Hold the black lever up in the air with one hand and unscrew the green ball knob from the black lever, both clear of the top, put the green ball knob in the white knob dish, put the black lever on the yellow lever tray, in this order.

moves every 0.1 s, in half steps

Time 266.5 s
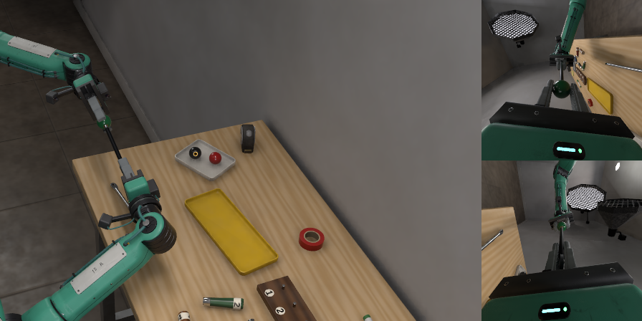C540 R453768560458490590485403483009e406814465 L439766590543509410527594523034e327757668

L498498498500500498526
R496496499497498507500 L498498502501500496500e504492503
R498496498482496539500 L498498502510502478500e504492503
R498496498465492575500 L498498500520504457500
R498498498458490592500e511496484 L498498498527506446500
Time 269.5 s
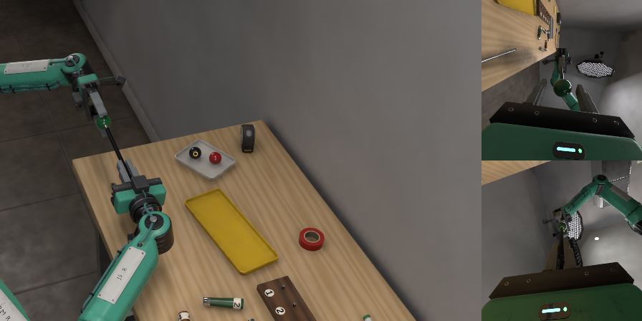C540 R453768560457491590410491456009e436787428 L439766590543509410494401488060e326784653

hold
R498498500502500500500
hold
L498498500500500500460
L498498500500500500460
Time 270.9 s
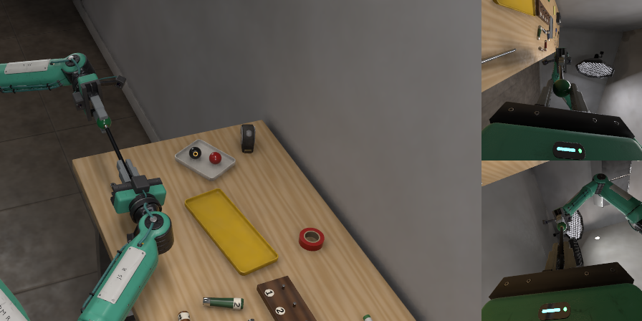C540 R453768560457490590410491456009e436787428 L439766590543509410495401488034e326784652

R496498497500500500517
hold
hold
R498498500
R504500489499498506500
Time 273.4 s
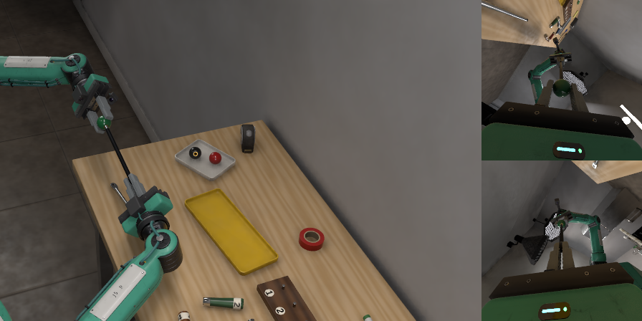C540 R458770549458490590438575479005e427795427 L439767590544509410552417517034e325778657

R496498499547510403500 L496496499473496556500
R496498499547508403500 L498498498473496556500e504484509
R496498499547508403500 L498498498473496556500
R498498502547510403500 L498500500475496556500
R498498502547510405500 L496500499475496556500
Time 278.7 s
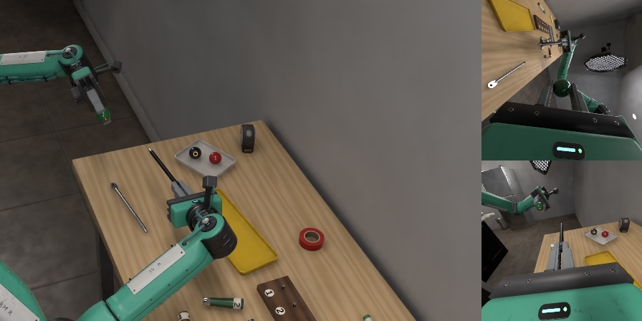C540 R487773548459522588591501542005e436796451 L438767598547514413476407472034e321779657

R583504493476502487500 L544520506523478508500
R583506493478502488500 L547524509525476509500
R585508494478502488500 L549524511526474511500
R582512495478502490500 L551524512526474511500
R580516495478502490500 L551522512526474511500
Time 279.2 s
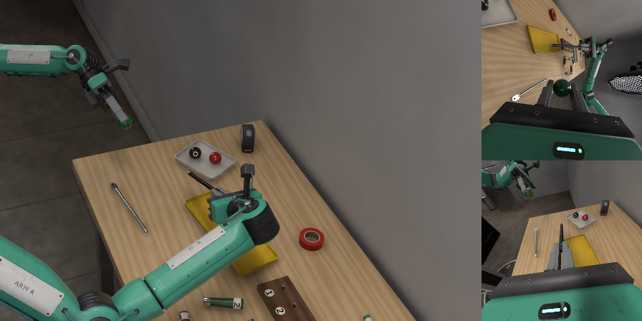C540 R510776547463544582591501541005e452780456 L452774601562538431493415447034e328771661

R573518493480502490500 L549524511527474509500
R562518494481502490500 L549522511529474510500e547480501
R547516497485502491500 L547524511528474511500
R533510498491502494500 L549522511526474511500
R516504499494502497500 L548522515527474509500
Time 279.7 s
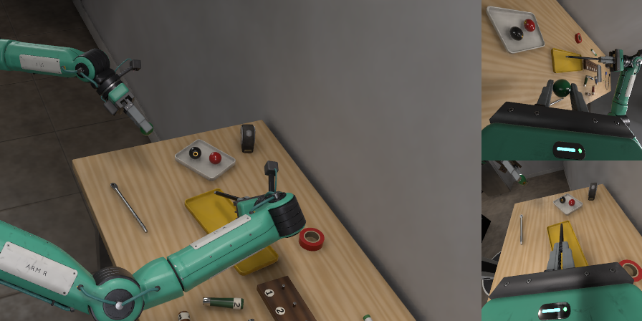C540 R524780546467557575592500540005e460768462 L466781604570558458515431429034e340766661

L546522515529474510500
L546520515528474511500
R496496497 L546520513526474511500
L546520513527474509500
L544522513529474510500
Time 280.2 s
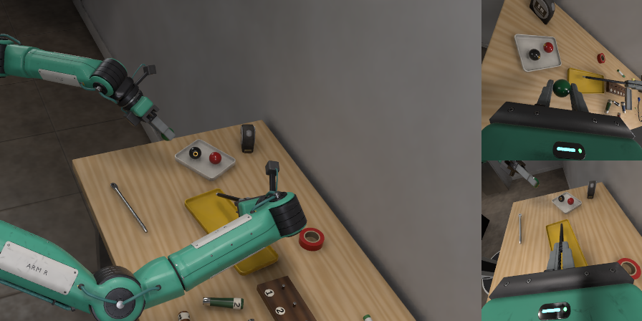C540 R524781546468558575592500540005e461768462 L477786608570570488536450421034e356764655

L544520514528474511500
L544520514526474511500
L544518514526474511500
L542518514528474511500
L540518514528474511500
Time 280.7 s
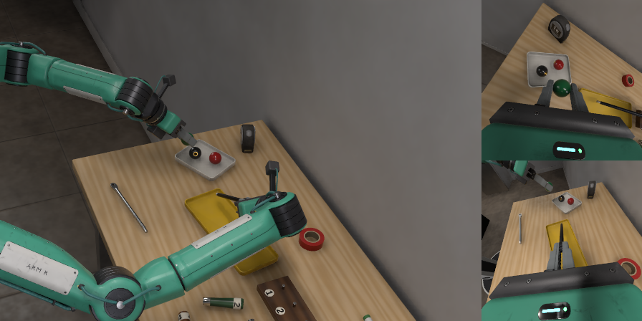C540 R524781546468558575592500540005e461768462 L490792612562576522558475423034e374762644

L540520514527474509500e571468448
L540522514526476511500e571456446
L536520513524478511500e570454442
L527526509519482508500e555466447
L517534507513486505500e541476455
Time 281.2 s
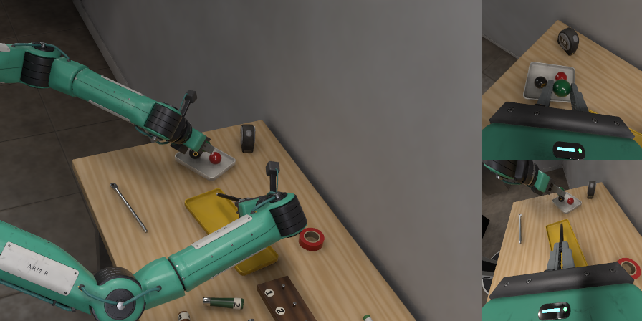C540 R524781546468558575592500540005e461768462 L501799615547571552576498435034e391752630

L507536505507492503500e528482469
L502530502e516486483
R496496501 L498516502500500500500e508492491
hold
hold
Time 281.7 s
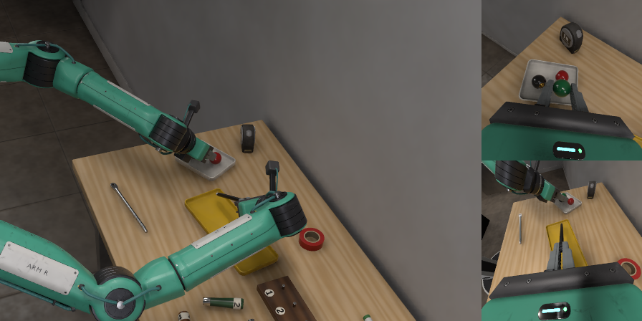C540 R524780546468558575592500540005e461768462 L502805615545571555577500436034e395749627

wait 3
R495496503 L496498501
hold
R495496503
hold
hold
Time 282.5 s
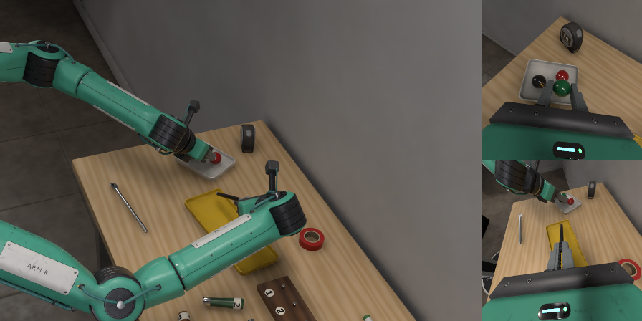C540 R524781547468558575592500540005e461768462 L502805615545571555577500436034e394749627

hold
L498506498500498498500
L499518496500496498500e514500480
L499532496500494500500e517494477
L500536498e517494477
L498532500e514496480
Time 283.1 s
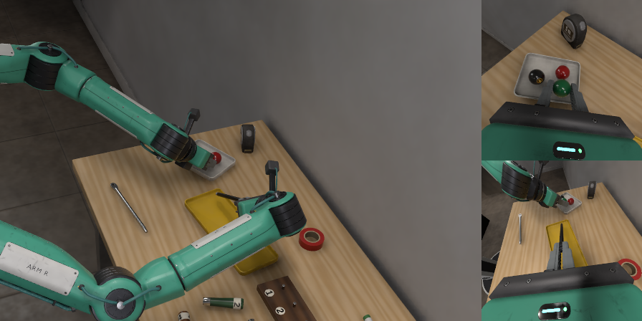C540 R524781547468558575592500540005e461768462 L502811615543570556579500439034e397748624

L498522500e509500483
L496514501e504504489
L496510501
L496504501
hold
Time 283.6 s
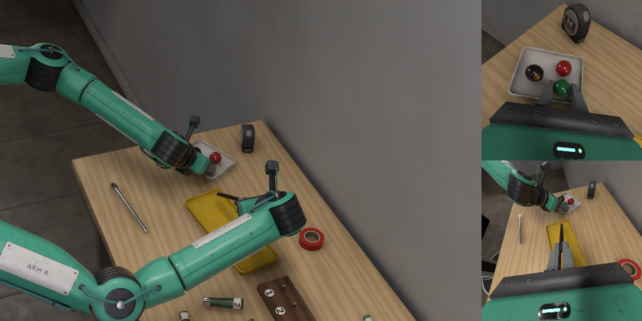C540 R524781547468558575592500540005e461768462 L502815615543571556579500439034e397748622

hold
L496498499500500500510
L496498499500500500507
hold
L498496502
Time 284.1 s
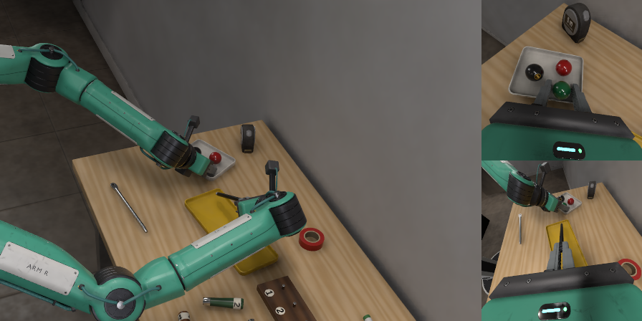C540 R524781547468558575592500540005e461768462 L502816614543571556579500439041e397749622

hold
hold
hold
R495506503 L496486501
R497516507 L496472499
R496530511 L494454497
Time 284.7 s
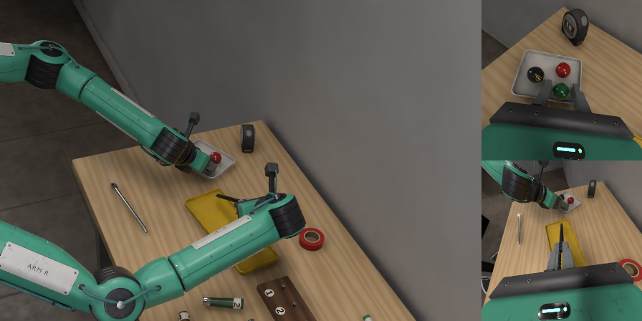C540 R524783548467558575592500540005e460768463 L502812614543570556579500439041e397747623

R498540510 L493442495
R500550500496500497500e496508520 L485426485
R502556490493500497500e497506516 L476418475
R505560483491500496500e498502510 L471410468
R506566477487500493500e501502506 L470414464
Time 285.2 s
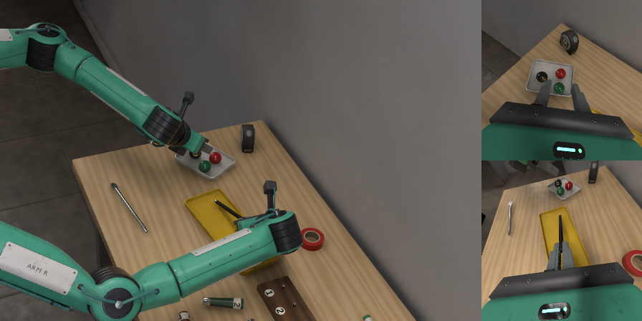C540 R526798546469561572592500540005e459771465 L498792608544570556579500439041e397738629

R506564477485500493500 L475430469
R506562481487500493500 L481450480
R502554488487500493500 L487474491
R499542494489500496500 L494488499
R499528496493500497500
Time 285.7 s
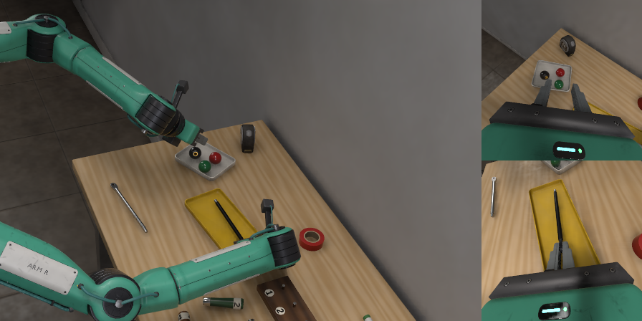C540 R527813542471569566592500540005e458772465 L495783605543570556579500439041e397732630

R498516498494500497500 L498498500
hold
hold
hold
R496498499498500500519
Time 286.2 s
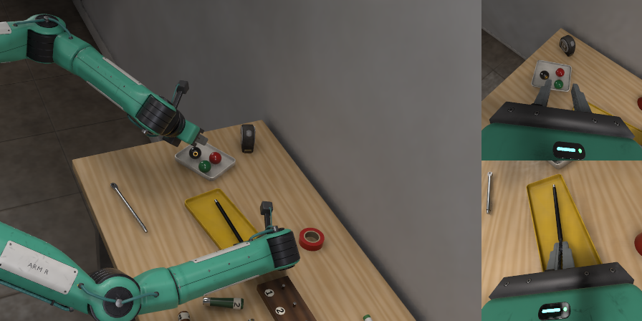C540 R527814542472570565592500540009e458772465 L495783605543570556579500439041e397732630

hold
hold
R498496502500500498500
R498494502
R496484499
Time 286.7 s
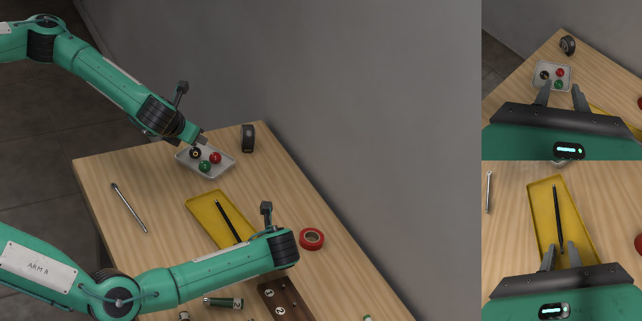C540 R527814542472571565592500540024e458772465 L495783605543570556579500439041e397732630

R496470499
R499452496
R502436490
R506422479
R510414469
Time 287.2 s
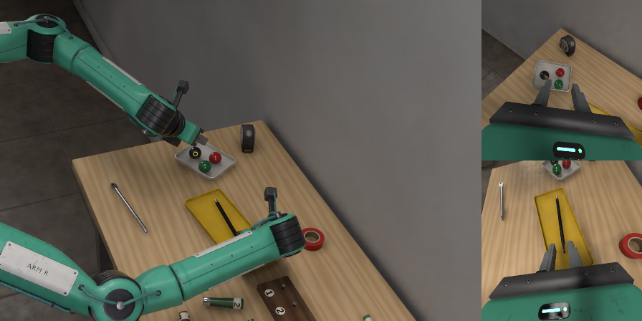C540 R529799539472571565592500540024e460769461 L495783605543571556579500439041e397732630

R513412464
R513418462e517466495
R510432469
R506452481
R502472490
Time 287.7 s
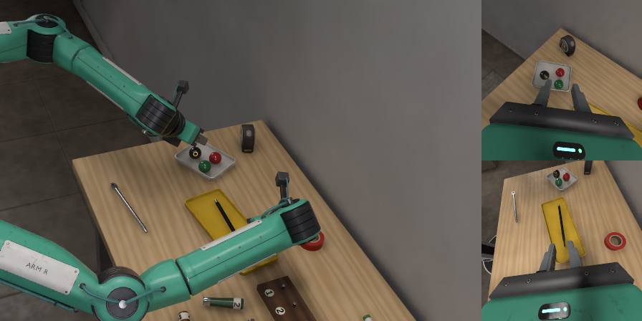C540 R532782531472571565592499540024e463762457 L495783605543570556579500439041e397732630

hold
hold
hold
hold
hold
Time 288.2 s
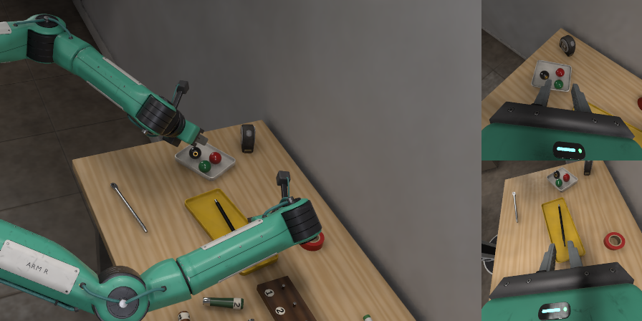C540 R532782531472571565592500540024e464761457 L495783605543571556579500439041e397732630

hold
hold
hold
hold
hold
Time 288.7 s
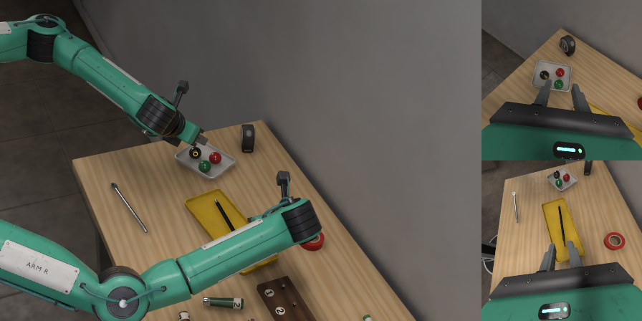C540 R532782531472571565592500540024e464761457 L495783605543570556579500439041e397732630

done
